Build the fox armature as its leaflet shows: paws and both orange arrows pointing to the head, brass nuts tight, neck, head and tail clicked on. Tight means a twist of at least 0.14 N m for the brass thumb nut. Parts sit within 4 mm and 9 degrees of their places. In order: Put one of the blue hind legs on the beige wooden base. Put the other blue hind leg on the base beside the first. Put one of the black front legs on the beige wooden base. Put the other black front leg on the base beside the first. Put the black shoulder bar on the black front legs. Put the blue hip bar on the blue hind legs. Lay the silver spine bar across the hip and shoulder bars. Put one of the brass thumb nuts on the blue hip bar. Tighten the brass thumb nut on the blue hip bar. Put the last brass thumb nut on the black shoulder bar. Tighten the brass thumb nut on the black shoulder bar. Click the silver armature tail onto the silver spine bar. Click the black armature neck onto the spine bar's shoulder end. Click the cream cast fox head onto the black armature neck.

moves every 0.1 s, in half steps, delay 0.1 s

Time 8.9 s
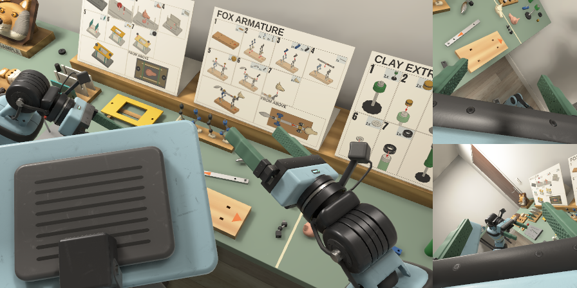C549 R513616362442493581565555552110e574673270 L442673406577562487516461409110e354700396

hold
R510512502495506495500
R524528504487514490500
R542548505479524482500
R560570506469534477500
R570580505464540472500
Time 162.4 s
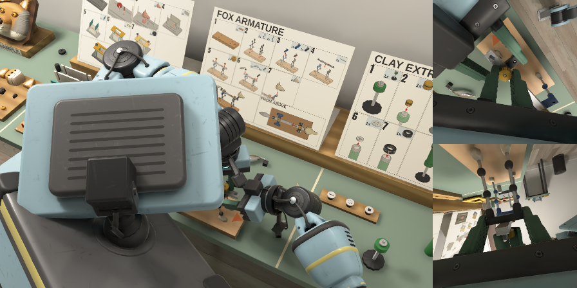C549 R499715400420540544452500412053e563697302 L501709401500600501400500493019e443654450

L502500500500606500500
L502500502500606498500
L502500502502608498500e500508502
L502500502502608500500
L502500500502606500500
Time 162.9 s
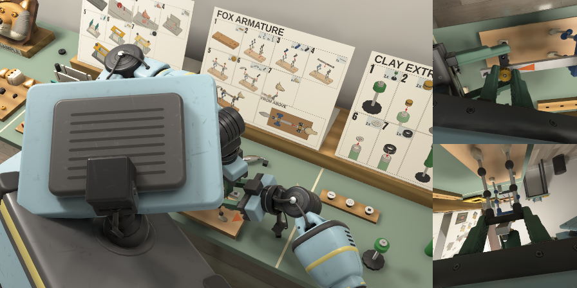C549 R499714400420540544452501412053e563697302 L501709401500600501442499582019e443657451

L502500502500606498500e500506502
L502498502500608498500
L500498502502606498500
L502498502502582498500
L502500500502540500500
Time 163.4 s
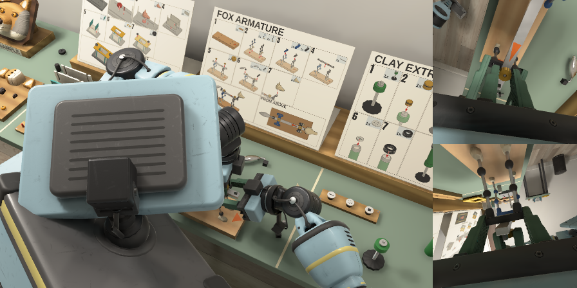C549 R499714400420540544452501412053e563697302 L501709401500600501537500593019e443660451

hold
hold
hold
L502498502500498498510
L502498502500498498508
hold
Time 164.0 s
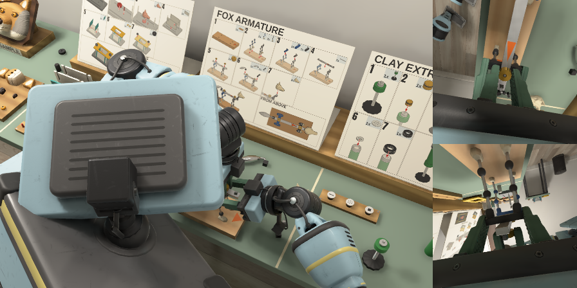C549 R499715400420540544452500412053e563697302 L501709401500600501547499588023e443661451

hold
L500500500500476500500
L500500500500432502500e500486498
L498500500500402502500
L500500498500394500500
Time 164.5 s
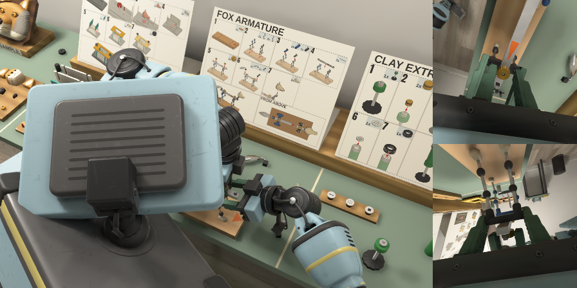C549 R499715400420540544452501412053e563697302 L501709401499600501524499597027e443660451

L500502500498392500500e498492502
L500500500498392500500
L498500500500394500500
L500500500500394500500e498484498
L500500500498392500500
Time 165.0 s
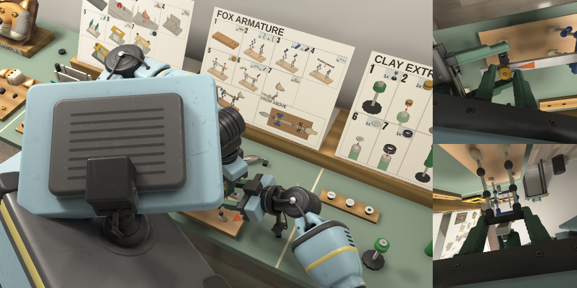C549 R499715400420540544452501412053e563697302 L501709401500600501429499571027e443657451

L500498500498392500500
L500500500500394500500e498484498
L500500500500394500500
L500500498500394500500
L500500500498392500500
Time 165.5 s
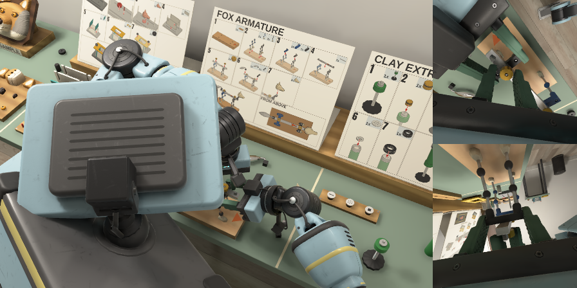C549 R499715400420540544452500412053e563697302 L501709401500600501403500476027e442653450

L500500500498392500500e496484497
L500500500500394500500
L500500500500394502500
L500500500498392500500e496484497
L498500500500392500500
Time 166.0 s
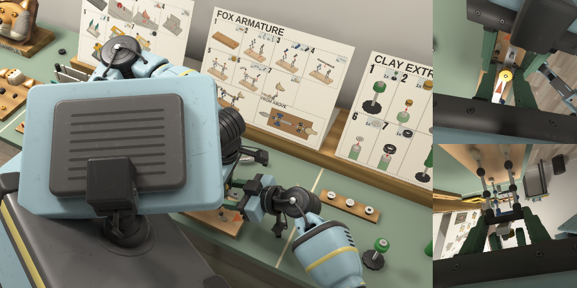C549 R499715400420540544452501412053e563697302 L501709401499600501471501404027e442650449

L498500500500394500500
L500502500500394500500e499486496
L500500500500392502500
L500498500500392502500e499478494
L500500500500394500500
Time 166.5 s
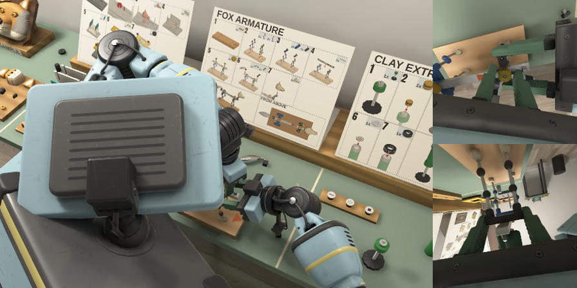C549 R499715400420540544452500412053e563697302 L501709401499600501567501426027e442646448

L500500500500394500500
L500502498500394500500
L500500500500392500500e499480492
L500500500500392500500
L500500500500418500500
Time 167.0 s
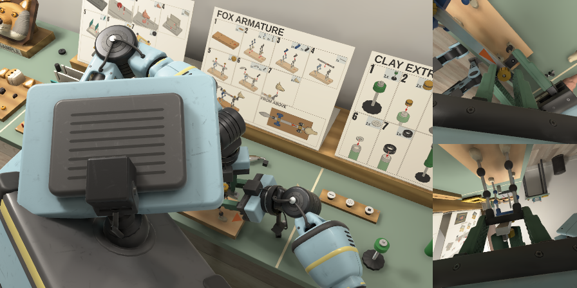C549 R499715400420540544452500412053e563697302 L501709401500600501598500519027e441641447

L500500500500462500500
hold
hold
L500500500500500500486
hold
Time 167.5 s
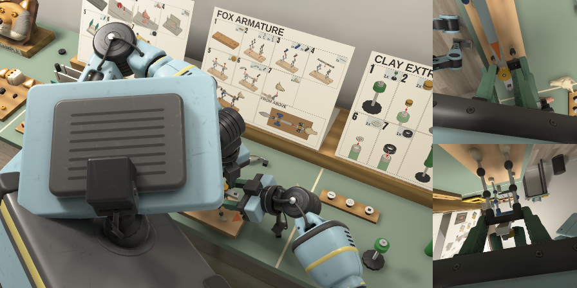C549 R499715400420540544452501412053e563697302 L501709401500600501584499554027e441639446

hold
hold
hold
L500500500500500500493
L500500500500500500504
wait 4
L500500500500546500500e500502502
L500500500500592500500
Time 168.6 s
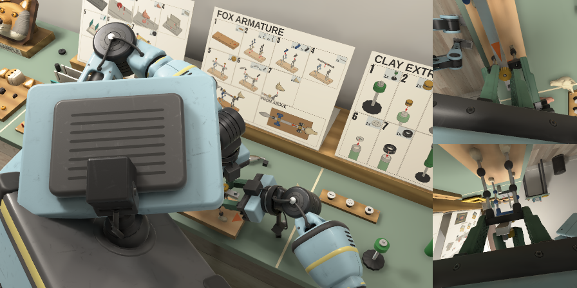C549 R499715400420540544452500412053e563697302 L501709401500600501587500550019e441639446

L502502502500606500500
L502502502500606500500
L500500500500606500500e501514504
L500500500500608500500
L502500500500608500500
